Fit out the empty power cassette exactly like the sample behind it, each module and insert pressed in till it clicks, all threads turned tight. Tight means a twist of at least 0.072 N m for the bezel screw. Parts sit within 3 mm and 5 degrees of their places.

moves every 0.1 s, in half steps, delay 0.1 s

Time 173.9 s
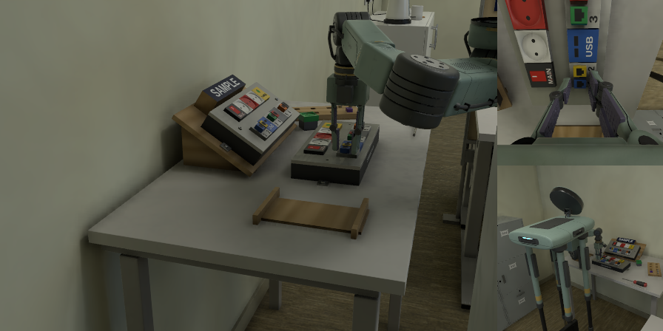C521 R550601544500600500594500465030e560552454

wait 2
R499482504500500500490
R502466514
R506464548500498500500
R511470584500496500500
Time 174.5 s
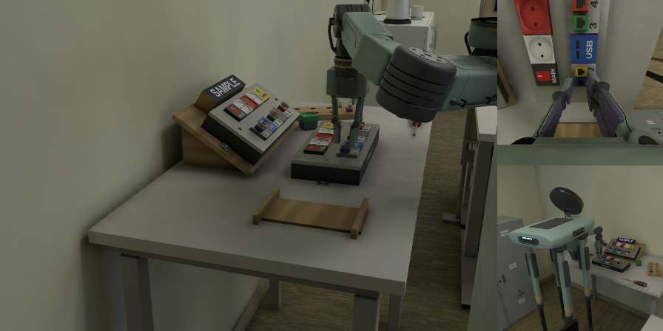C521 R550597546500600500594500466020e559550456

R514476610500496500500
R517482624500496500500
R518488627500496500500
R517492628500496500500
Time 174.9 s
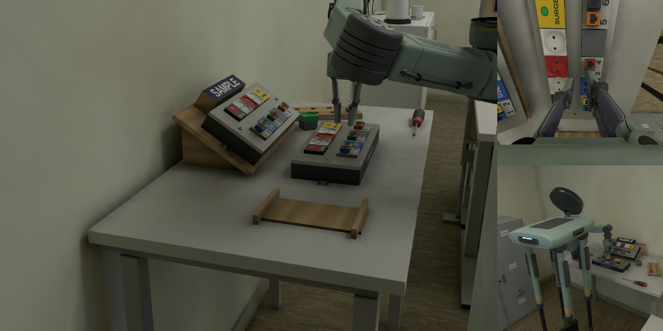C521 R553592569500600499595500468020e544540477

R517494630502494499500
R518496632502494499500
R517498630
R518502632502496501500
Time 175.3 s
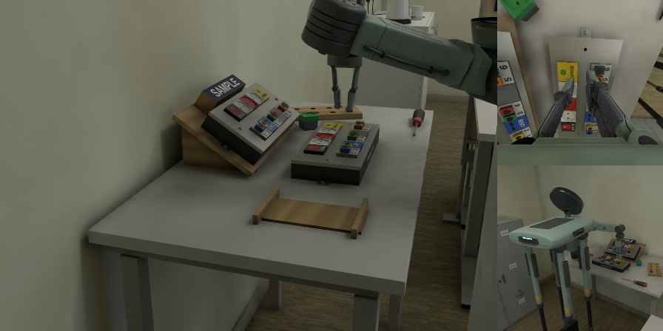C521 R557591597500600499596499472020e535533506

R517504628502494501500
R518504632502494501500
R516506632502496501500
R515510628502496501500
